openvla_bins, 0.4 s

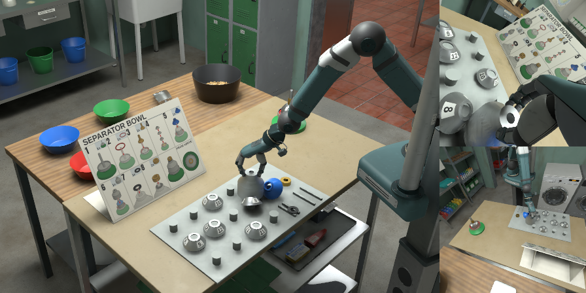R 108 90 1760, 0 83 55, -98 -11 17, 35, tips 15 21 124, 24 71 125, 6 72 125. Base. Camera 1158, 0 -83 -55

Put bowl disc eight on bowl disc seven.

125 120 136 128 132 131 53 128 128 129 128 128 128 128 128 128 128 128 128
